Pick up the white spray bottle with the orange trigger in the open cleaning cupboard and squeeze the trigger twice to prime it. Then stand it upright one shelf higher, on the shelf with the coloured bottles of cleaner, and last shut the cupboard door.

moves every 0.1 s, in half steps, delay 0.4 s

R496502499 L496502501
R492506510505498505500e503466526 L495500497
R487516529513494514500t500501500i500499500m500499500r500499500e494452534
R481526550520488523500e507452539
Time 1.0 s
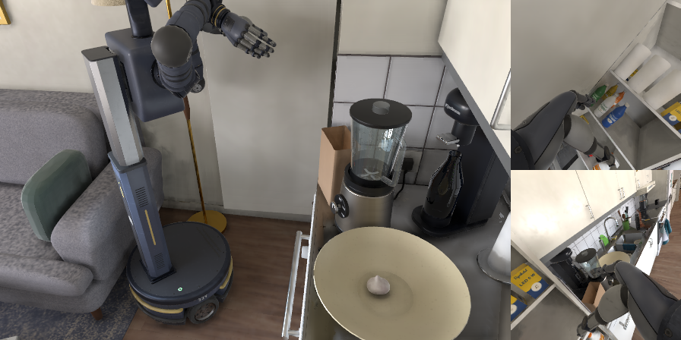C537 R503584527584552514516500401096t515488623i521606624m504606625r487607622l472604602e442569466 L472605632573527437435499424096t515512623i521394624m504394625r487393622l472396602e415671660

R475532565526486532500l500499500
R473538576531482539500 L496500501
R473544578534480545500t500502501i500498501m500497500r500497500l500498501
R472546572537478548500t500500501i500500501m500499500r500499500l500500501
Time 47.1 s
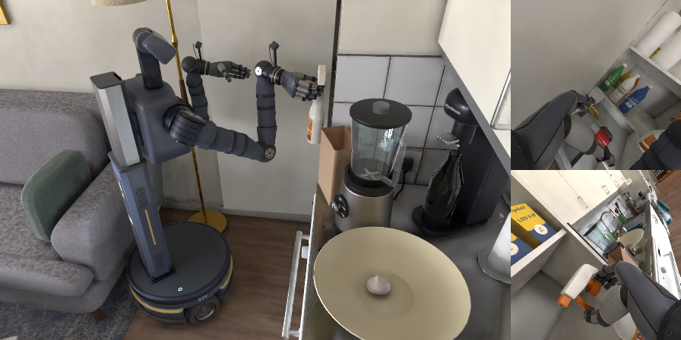C537 R549629557599514495495499400054t513511624i520581625m504579625r487579622l473577610e496699560 L472652631573527437435499424096t515512623i521394624m504394625r487393622l472396602e415717660

R571502487t503508499i502497500m500498499
R559504489t503508500
R547508489t503510500i502496500m500497500
R531514490t503512500i502495500m500496500
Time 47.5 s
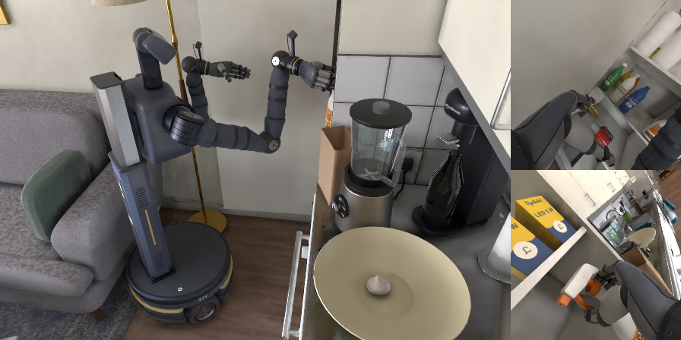C537 R569624553599514496496499400054t513512624i520582625m504580625r487580622l473577610e499693561 L472652631573527437435499424096t515512623i521394624m504394625r487393622l472396602e415717660

R513518496t503513499
R502516500
R496510499
R494504499t504509499i501496500
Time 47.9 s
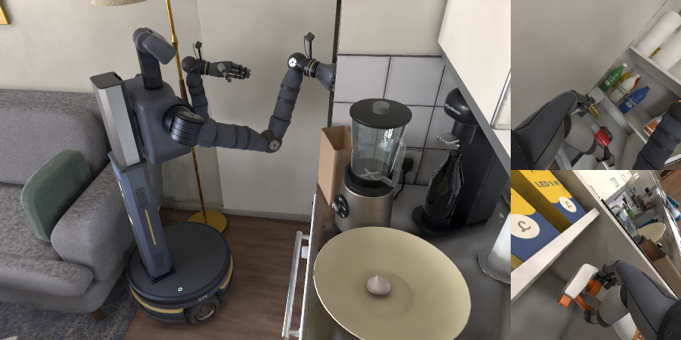C537 R579626551599514496496499400054t513512624i520582625m504580626r487580622l473577610e500692558 L472652631573527437435499424096t515512623i521394624m504394625r487393622l472396602e415717660

Rt504507500i501497500m500498500r500499500
Rt504505500i501498500
Rt503507500r500498500
Rt503511499i501495499m500497499
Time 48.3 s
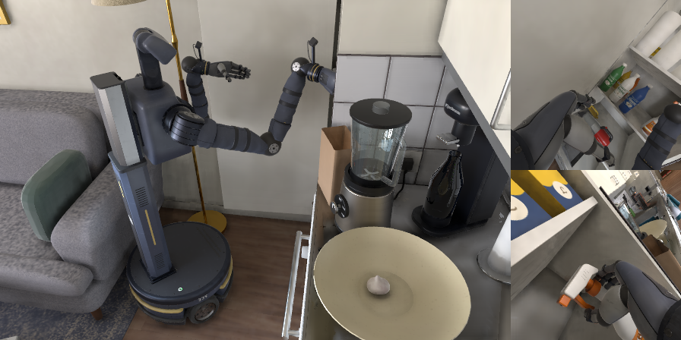C537 R580629551599514496496499400053t512513624i520581625m504579626r487580622l473577610e499694558 L472652631573527437435499424096t515512623i521394624m504394625r487393622l472396602e415717660

Rt502513499i501494500
R496500499t501506500i501497500m500498500r500499500
Rt500499500i500501500m500500501r500501500
Rt501497500i500502500m500502500r500502500l500502500
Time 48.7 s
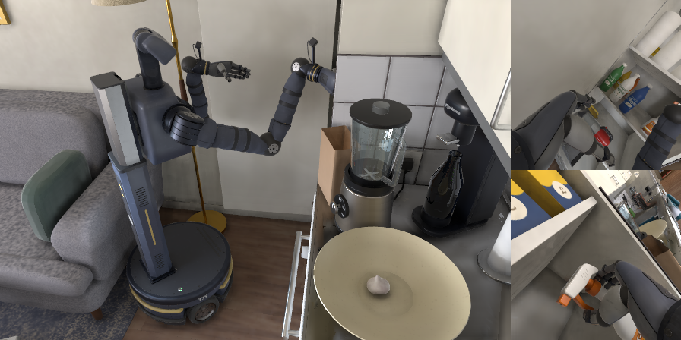C537 R580629551599514496496499400055t513511624i520582625m504580626r487580622l473577610e499694558 L472652631573527437435499424096t515512623i521394624m504394625r487393622l472396602e415717660

Rt500498500i500503500m500502500r500503500l500503500
Rr500502500
Rm500501500
R495502497t500497500i501505500m500504500r500503500l500503500
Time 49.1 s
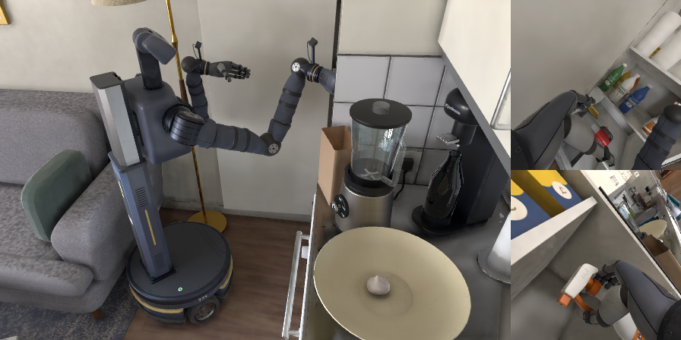C537 R580629551599514496496499400058t513508624i520583625m504581626r487581622l473578610e499695558 L472652631573527437435499424096t515512623i521394624m504394625r487393622l472396602e415717660

R495504497t500499500i501503500m500502500r500501500l500501500
R495508497t501496500i501509500m500508500r500508500l500507500
R497510496t501500500i501506500m500503500r500504500l500507500
R497512496t501495500i501511499m500508499r500508500l500508498
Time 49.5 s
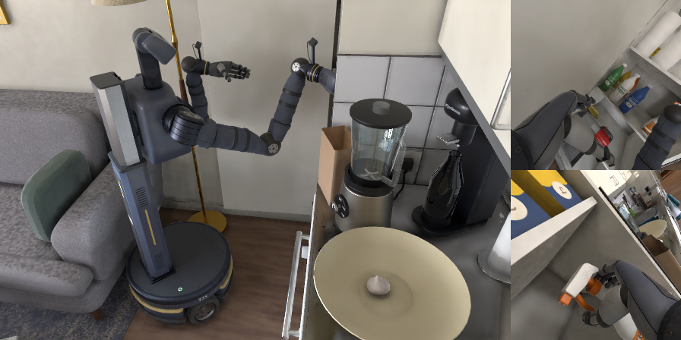C537 R580630551599514496496499400062t513507624i520585626m504583626r487583622l473581610e499695557 L472652631573527437435499424096t515512623i521394624m504394625r487393622l472396602e415717660

R497510496t501498500i501505499m500502499r500503500l500505498
R495508497t501493500m500506500r500507500l499508497
Rt501498500i500496500m500502500r500502500l499506498
R482502499t500495500i500499501m500505500r500504500l499507497
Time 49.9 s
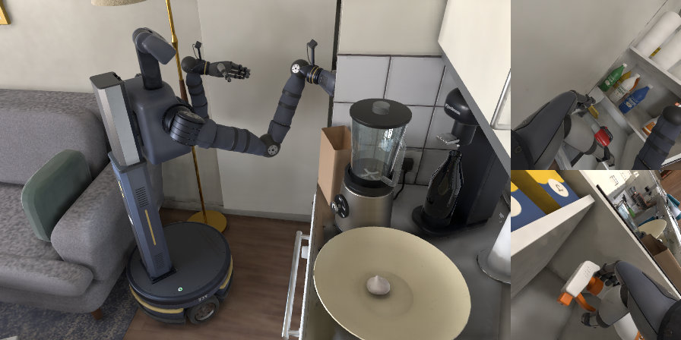C537 R580631550599514496496499400072t514504624i521594626m504589626r487590622l473589609e498696557 L472652631573527437435499424096t515512623i521394624m504394625r487393622l472396602e415717660

R460502501
R438502503t500498500l500503499
R421500502
R415500501e487520506
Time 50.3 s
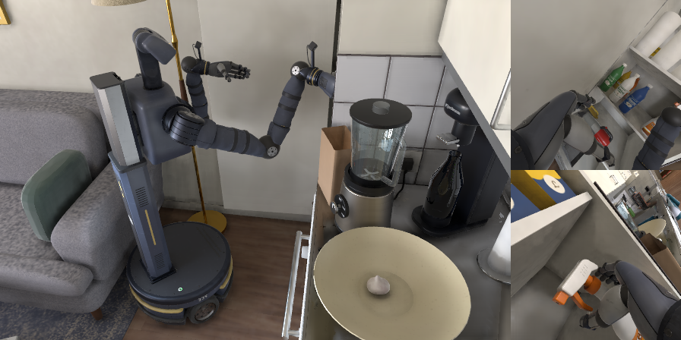C537 R578633550599514496496499400083t515498624i521596625m504595625r487596622l473595607e498698557 L472652631573527437435499424096t515512623i521394624m504394625r487393622l472396602e415717660

R413500502
R421500502
R431500502
R453498500
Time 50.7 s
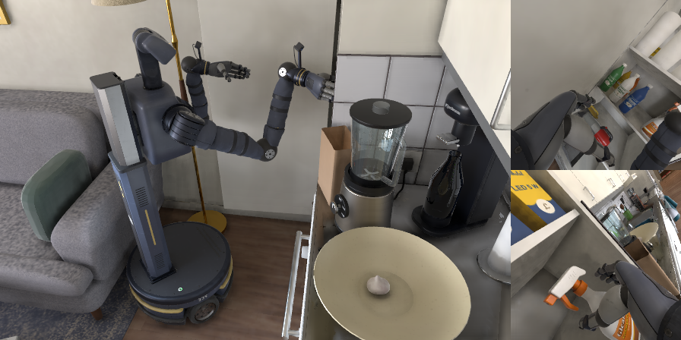C537 R564633551599514496496499400085t515497624i521596626m504597625r487597622l472597606e495702558 L472652631573527437434499424096t515512623i521394624m504394625r487393622l472396602e415717660

R478500500
hold
hold
R496502499 L498504498496502499500
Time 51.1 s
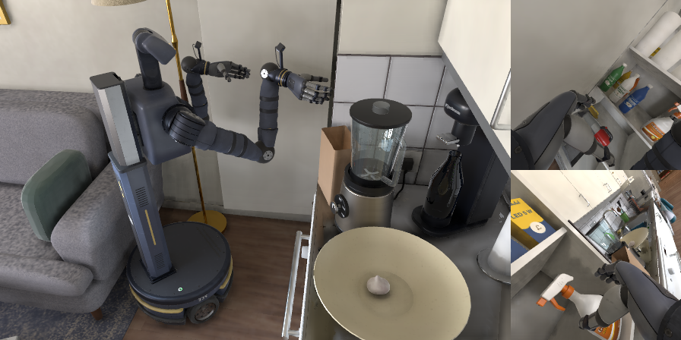C537 R550633551599514496496499400085t515497624i521596626m504597625r487597622l472598606e493705560 L472652631573527437434499424096t515512623i521394624m504394625r487393622l472396602e415717660

R487520496500500502500 L503524493476512490500e432554496
R476542492499502504500 L510546488454524480500e376590490
R468562492499504506500 L510558488445526475500e347592485
R464574490499504506500 L506560489445522475500e356576467
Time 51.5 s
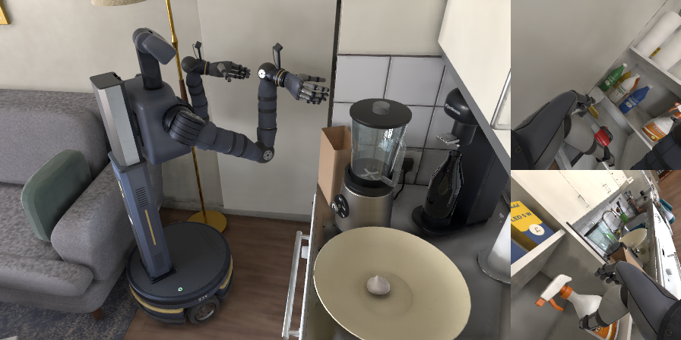C537 R550633551599514496496499400085t515497624i521596626m504597625r487597622l472598606e493705560 L472653631572524435433498426096t515512623i521394624m504394625r487393622l472396602e414718659

R461584485499504508500 L500562490453512476500e376560441
R458590481500506510500 L497566492463504476500e393548428
R460592479498506513500 L495568497474496478500e405530436
R460594479498506513500 L493572507480492481500e413514459
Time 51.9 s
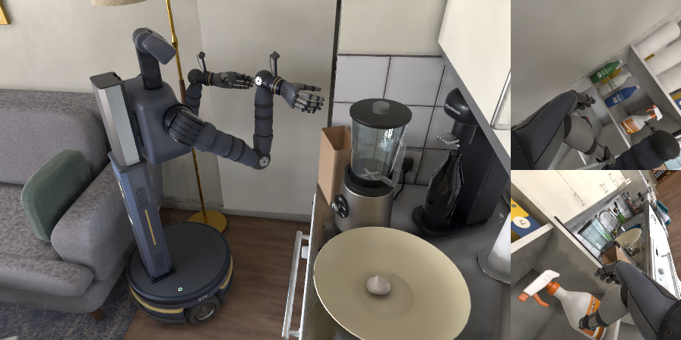C537 R543647550598518493494498400085t515497624i521596626m504597625r487597622l472598606e486714557 L474663628560486421420485442096t515512623i521394624m504394625r487393622l472396602e387735655

R461594477499504514500 L487582519487486486500e414502485
R464592472499504514500 L481588528494482491500e417496503
R469590465499506516500 L470588528503476495500e421490504
R476590458499506516500 L464586527510472498500e428488493
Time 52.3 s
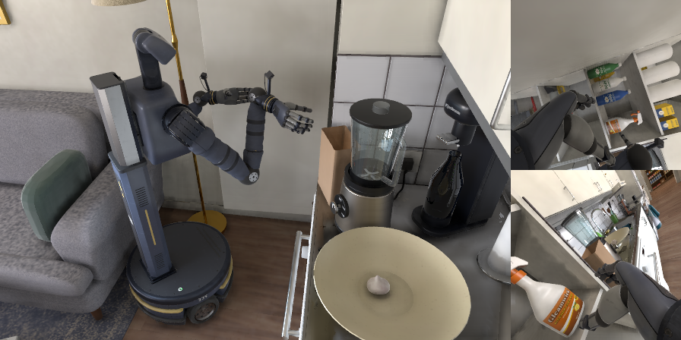C537 R535667545596526489490496401085t515497624i521596626m504597625r487597622l472598606e473728549 L473676629559463428420486442096t515512623i521394624m504394625r487393622l472396602e364743642

R481588449499506516500 L458584524512468500500
R485584442499504516500 L453586523512466500500
R487582437499504518500e446514449 L449586519512462498500
R486580435499504518500e448510448 L446584518512460498500
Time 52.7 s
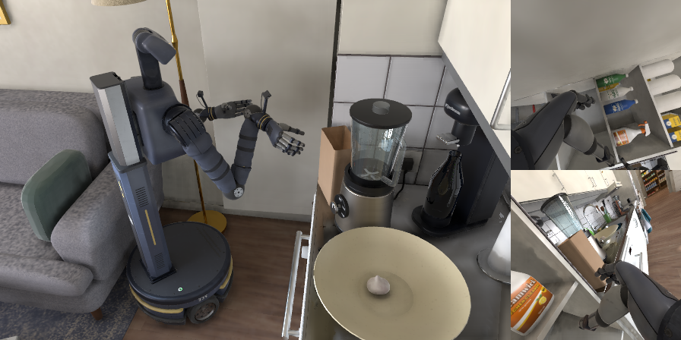C537 R529687537592537486487494401085t515497624i521596626m504597625r487597622l472598606e458738539 L468695636570464438432491428096t515512623i521394624m504394625r487393622l472396602e344741640

R486576431501504516500e449506452 L444582518514456501500e465486429
R485572428501502516500 L443582521515452503500e477486427
R484568424501500518500 L439582523513448506500e484486436
R481564420501500518500 L438580526512446508500e493490450
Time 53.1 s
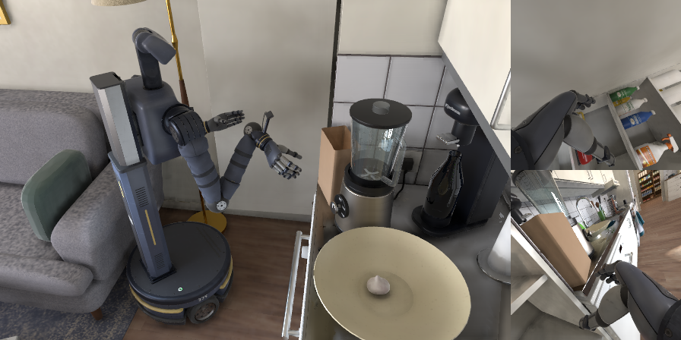C537 R527703526587547484486492401085t515497624i521596626m504597625r487597622l472598606e443742526 L459711640583468454451497413096t515512623i521394624m504394625r487393622l472396602e328736630

R480556422503498516500 L438578529506448511500e497494462
R479548427502496514500 L436574530500452512500e502496467
R480538436502496512500 L438564528492456512500e508494452
R483530450502498510500 L440556527488458510500e515494436
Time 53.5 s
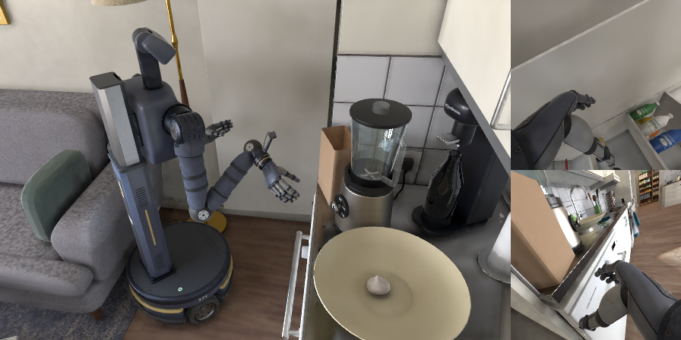C537 R523719508579559484487491401085t515497624i521596626m504597625r487597622l472598606e428742514 L445730647597477489491507401096t515512623i521394624m504394625r487393622l472396602e320731617

R489518472501500506500 L446550528487464508500
L451546531489470506500
R498500500 L459544530493478505500e514506487
L465540529497486507500e507510517
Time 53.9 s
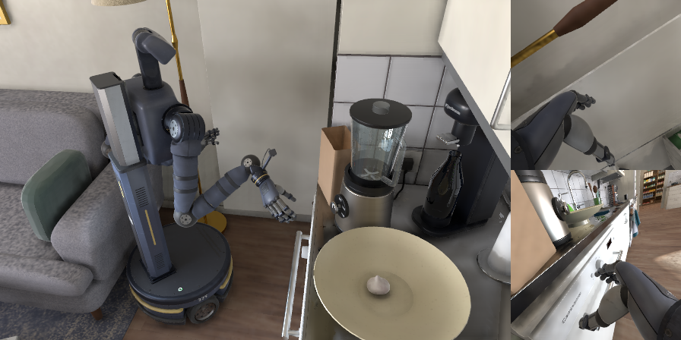C537 R520727496575565487490492401085t515497624i521596626m504597625r487597622l472598606e417739506 L432744655597486521522502402096t515512623i521394624m504394625r487393622l472396602e317727608

L480526522e508510519
Le511508504
hold
hold
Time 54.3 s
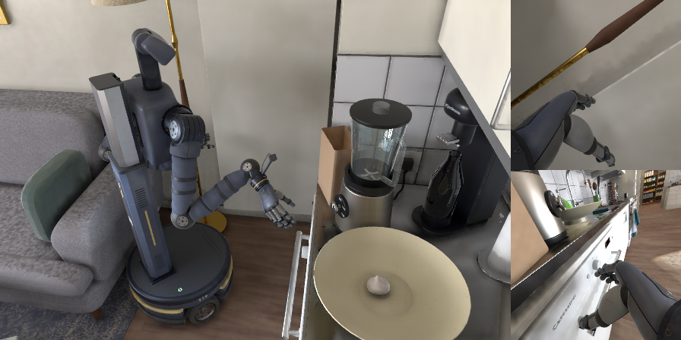C537 R520727494575565487490492401085t515497624i521596626m504597625r487597622l472598606e417739506 L425751660594491534534500406096t515512623i521394624m504394625r487393622l472396602e317727605

L497504505500498500500
R496500503
L502502514500498498500
L508502535501494496500e525522516
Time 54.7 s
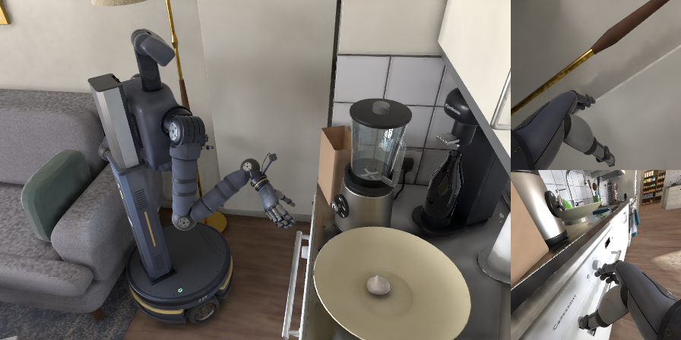C537 R520727495575565487490492401085t515497624i521596626m504597625r487597622l472598606e418739507 L424752661593492535535500406096t515512623i521394624m504394625r487393622l472396602e317727607

L517504558503492495500
L522506575503490495500
L530504574504500499500
L541498560507518505500
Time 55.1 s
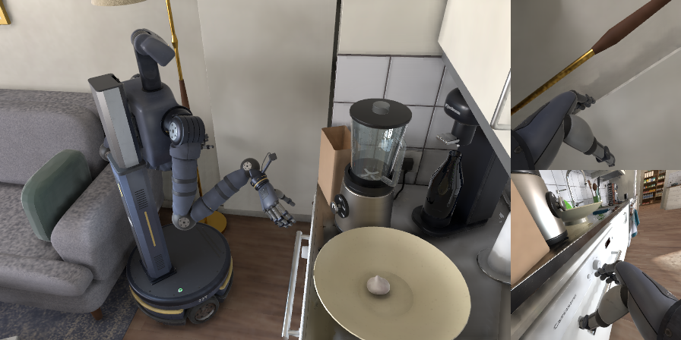C537 R520727495575565487490492401085t515497624i521596626m504597625r487597622l472598606e418739507 L425752667592490538538500408096t515512623i521394624m504394625r487393622l472396602e319729608

L540494531510534510500
L530492499509540515500
L517490470507542515500
L505490450507540515500
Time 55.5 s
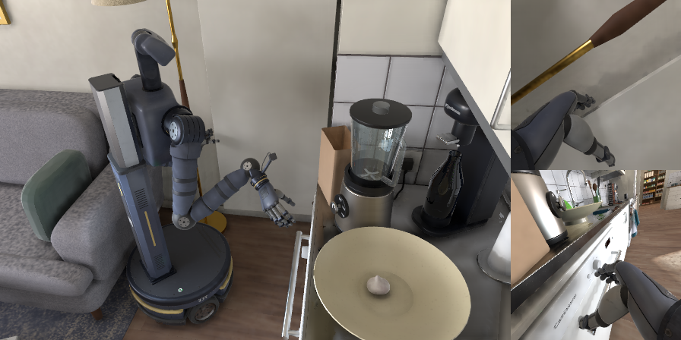C537 R520727495575565487490492401085t515497624i521596626m504597625r487597622l472598606e418739506 L432753680593488535535503407096t515512623i521394624m504394625r487393622l472396602e325734618

R498506488 L497492429507538515500i500506502
L492494412505540515500i501507503
L489496406505546515500i501506503
L489498404505550515500i501504502
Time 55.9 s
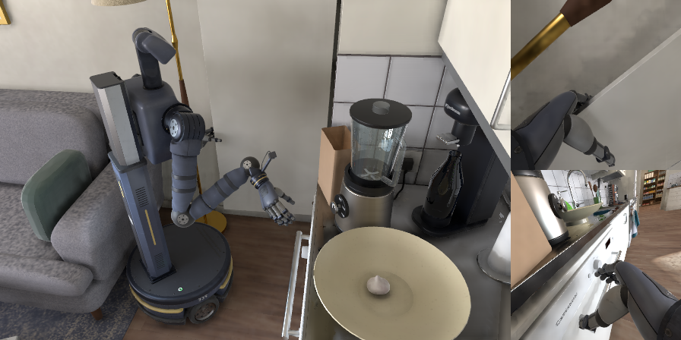C537 R520726496575565487490491401085t515497624i521596626m504597625r487597622l472598606e417739506 L436751677600497507507510401096t515512623i520389622m504394625r487393622l472396602e317730631

L493498406507552515500
L501496406507554515500i500499500
L510494407508554513500i500498499
R497502496 L518494407508554511500
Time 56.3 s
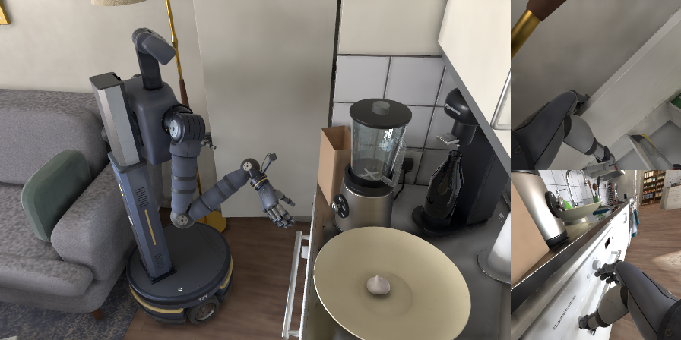C537 R520727495575565487490492401085t515497624i521596626m504597625r487597622l472598606e417739506 L435750656596509475474513404096t515512623i521396625m504394625r487393622l472396602e308721642

L525494412507550507500
L530496419507542505500i501501501
L534496429507536505500
L535494437507532503500i500497499
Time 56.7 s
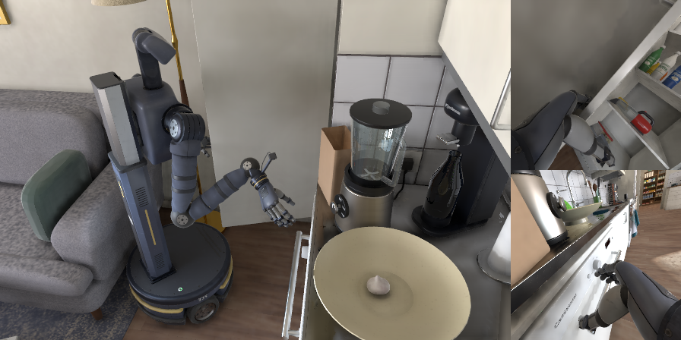C537 R520727495575565487490492401085t515497624i521596626m504597625r487597622l472598606e417739506 L436750636579519442439513422096t515512623i521394624m504393625r487393622l472396602e309716657

L536494443506528501500i500498499
L539496446504524501500
L542494450504522501500
L542494452504518499500
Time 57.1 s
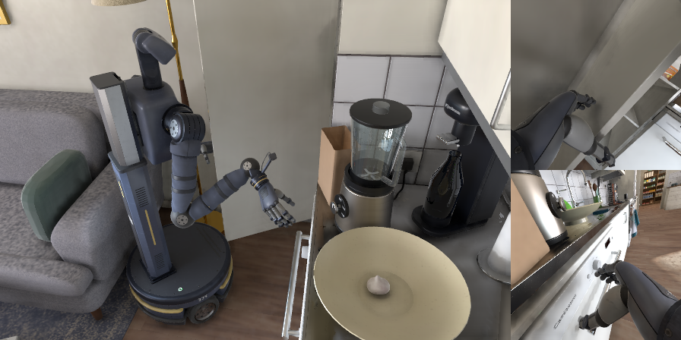C537 R520727495575565487490492401085t515497624i521596626m504597625r487597622l472598606e417739506 L442749619559525424420514442096t515512623i521395625m504393625r487393622l472396602e320720665

L546496453504516499500
L552494450506516499500
L561492444506516499500i500501501
R500504498 L569492443506516499500
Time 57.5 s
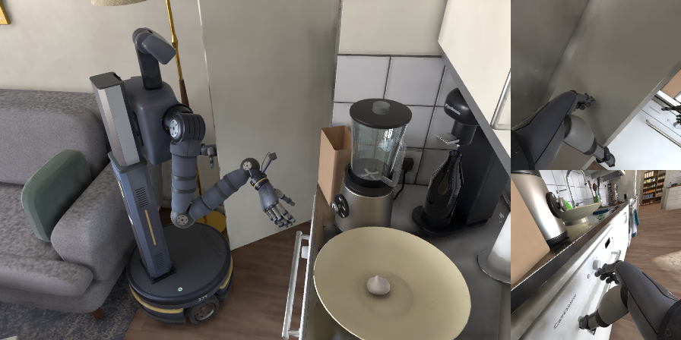C537 R520727495575565487490492401085t515497624i521596626m504597625r487597622l472598606e417739506 L450748608546528416411516456096t515512623i521394624m504393625r487393622l472396602e333726668

L577492441506514497500i501500500
L581492443506512497500i501499500
L587490444506512499500
L592490445506510499500i501498499
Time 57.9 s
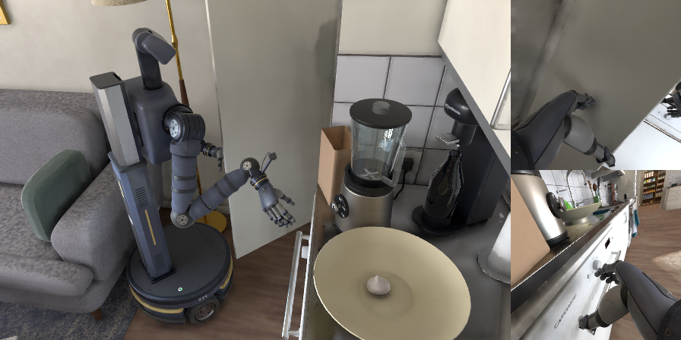C537 R520727495575565487490492401085t515497624i521596626m504597625r487597622l472598606e417739506 L465746595536531412407518469096t515512623i520396625m504393625r487393622l472396602e349733665

R498502498 L594488448506506499500i501497499
L595488452506506499500i501496498
L594486459506506499500
L593486465506504499500
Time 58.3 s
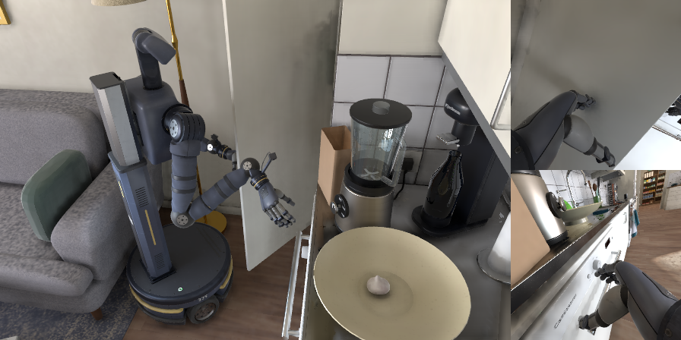C537 R520727495575565487490492401085t515497624i521596626m504597625r487597622l472598606e417739506 L481744585529533410405520476096t515512623i521397625m504393625r487393622l472396602e372737659

L586486472506502501500i500498499
L581484475506502501500i500499500
L573484477508502501500i500501501
L568484482508502501500e592430493
